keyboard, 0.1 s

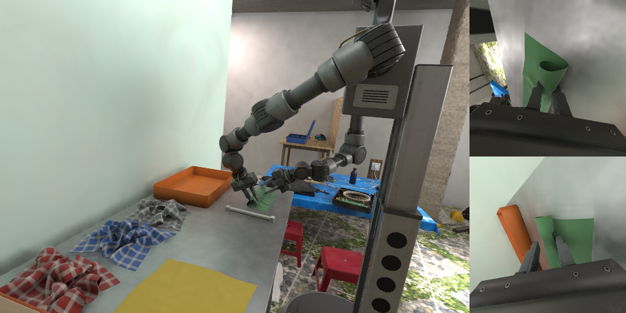R 187 419 1211, -76 59 27, 55 81 -21, 33. L 120 429 1085, 52 84 14, -83 46 31, 20. Base. Camera 452, 2 21 98, 100 -8 0

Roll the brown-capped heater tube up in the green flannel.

R> d1 r3 k1 l3 z5 L> a1 i1 j3 x3
